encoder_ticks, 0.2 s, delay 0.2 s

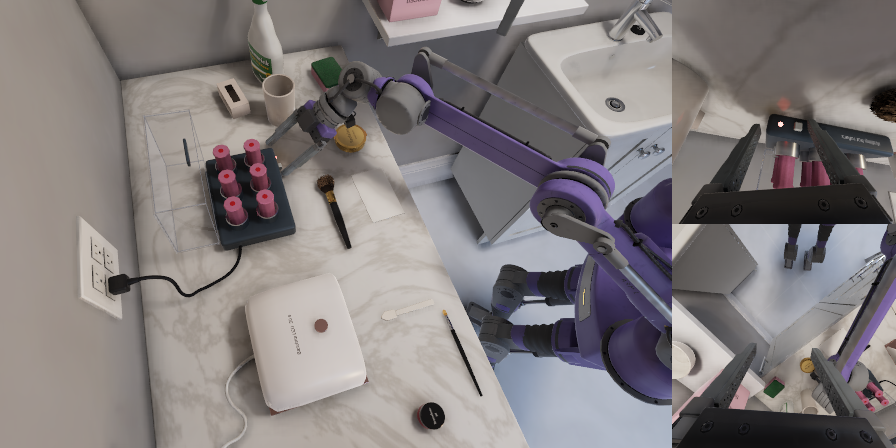R joints -8 22 49 -1 82 8, 477 -111 324, 0 0 -100, 0 100 0, 80. L joints -11 62 85 -45 61 88, 793 162 29, 50 52 -69, -82 53 -21, 68. Torso joints 287. Camera 479 592 724, 16 -43 -89, -89 -46 6
1957,2296,2600,2037,2983,2139,80,1923,2752,3012,1535,2743,3050,68,287

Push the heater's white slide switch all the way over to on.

1957,2295,2600,2037,2983,2139,80,1915,2718,3026,1532,2747,3058,68,287
